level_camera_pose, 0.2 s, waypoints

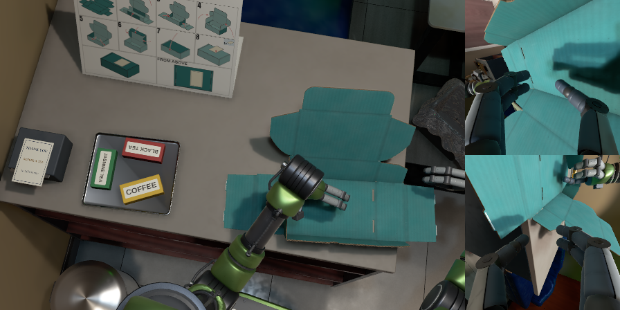R 506 1307 341, -88 41 24, -42 -91 2, 43, tips 0 -31 146, 12 30 147, -12 30 146. L 254 1305 288, 67 73 -13, -65 66 38, 40, tips 0 29 145, 12 -28 146, -12 -28 146. Base. Camera 1365, 0 96 29, 100 0 0
R626827335412541524458409502043t500500500i500500500m500500500 L564826322567573487435566538040t500500500i500500500m500500500 B500500500

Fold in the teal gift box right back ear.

R627830340412541524461409511043 L564829322565576498427563525040
